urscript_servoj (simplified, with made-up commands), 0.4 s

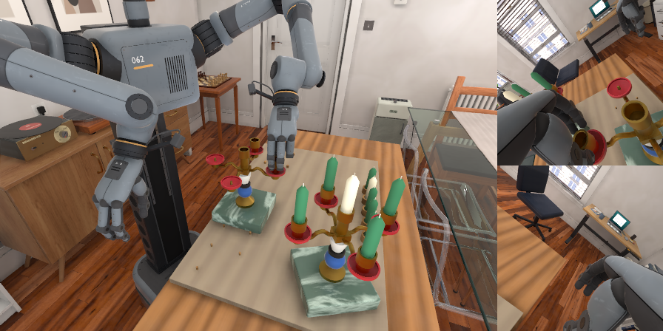R joints 108 87 -119 129 -112 86 -49, 417 -301 179, 0 0 -100, 37 -93 0, 49, tips 16 14 123, 27 80 125, 6 80 124, -13 40 67. L joints 115 63 -127 106 -49 19 157, 527 40 217, 1 0 -100, -57 82 -1, 34, tips 16 -21 124, 26 -71 124, 6 -71 124, -13 -41 67. Torso joints 741. Base. Camera 869 -441 567, -57 63 -53, 75 67 -1
right: servoj([1.8889, 1.5247, -2.0683, 2.2474, -1.9632, 1.4963, -0.8621])
right: rq_move(124)
right: set_thumb([0.016, 0.014, 0.123])
right: set_index([0.027, 0.080, 0.125])
right: set_middle([0.006, 0.080, 0.124])
right: set_ring([-0.013, 0.040, 0.067])
left: servoj([2.0019, 1.0911, -2.2087, 1.8420, -0.8517, 0.3232, 2.7471])
left: rq_move(165)
left: set_thumb([0.016, -0.021, 0.124])
left: set_index([0.026, -0.071, 0.124])
left: set_middle([0.006, -0.071, 0.124])
left: set_ring([-0.013, -0.041, 0.067])
set_torso([0.741])
set_base([0.000, 0.000, 0.0000])

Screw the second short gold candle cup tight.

right: servoj([1.8886, 1.5210, -2.0673, 2.2459, -1.9618, 1.4971, -0.8606])
right: set_thumb([0.017, 0.014, 0.123])
right: set_middle([0.006, 0.079, 0.125])
left: servoj([1.9582, 1.1100, -2.1643, 1.8278, -0.8374, 0.3654, 2.6686])
left: rq_move(177)
left: set_thumb([0.017, -0.022, 0.124])
left: set_index([0.026, -0.067, 0.124])
left: set_middle([0.006, -0.067, 0.124])
set_base([0.000, 0.000, -0.0005])
